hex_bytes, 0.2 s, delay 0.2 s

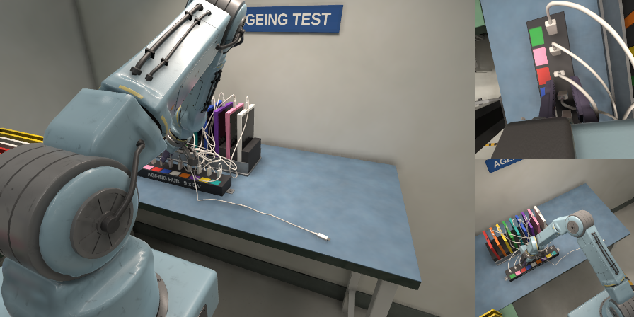R -242 399 795, -53 82 22, 38 0 93, 23. Camera 1271, 0 45 89, 100 0 0

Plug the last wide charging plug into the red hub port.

71A6415E47F96BF834C17
